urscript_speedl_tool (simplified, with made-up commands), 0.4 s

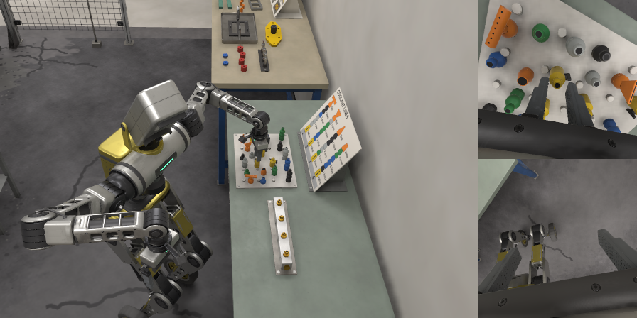R -177 1099 677, 0 100 0, -50 0 -86, 110. L 131 1361 1420, 0 100 0, -26 0 97, 26. Base. Camera 2193, 2 70 72, 100 -3 0

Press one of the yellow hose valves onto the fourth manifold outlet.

right: speedl(in_tool([0.000, 0.000, 0.000, 0.00, 0.00, 0.00]), a=5)
right: rq_move(0)
left: speedl(in_tool([-0.001, 0.000, 0.035, 0.00, 0.00, 0.00]), a=5)
left: rq_move(196)
set_base([0.000, 0.000, 0.000])
